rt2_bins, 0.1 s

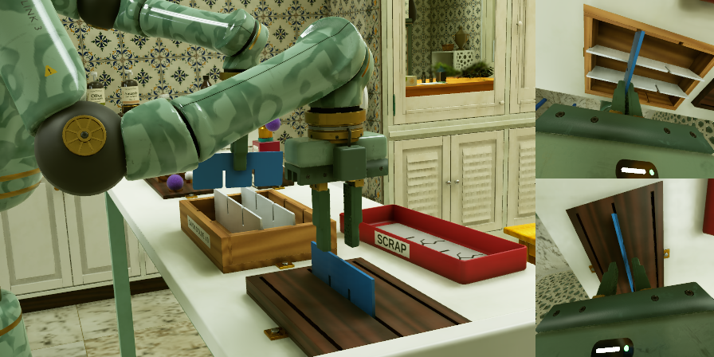R 373 -424 90, 0 1 -100, 97 -22 0, 26. L 455 -60 127, -8 1 -100, -21 -98 1, 3. Base. Camera -95 -1006 311, 53 83 -19, 84 -55 -5

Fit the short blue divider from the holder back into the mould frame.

0 128 128 128 128 128 128 196 128 128 128 128 128 128 254 128 128 128
